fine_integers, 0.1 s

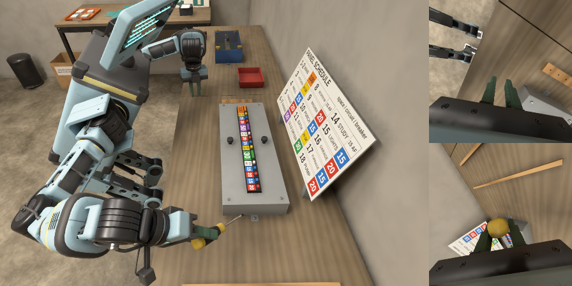R 359 -679 1027, 72 9 -69, -68 26 -68, 33. L 400 26 972, -1 1 -100, 99 13 0, 20. Base. Camera 350 -949 1565, 10 73 -68, 99 -15 -2
35902,-67891,102730,-14912,18679,-5346,3255,40042,2588,97183,-20605,-23572,-60,1957,0,0,0

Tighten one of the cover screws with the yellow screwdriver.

38517,-66989,105874,-19322,15671,-6619,2260,40047,2612,97224,-20607,-23577,-54,1958,14,-9,0
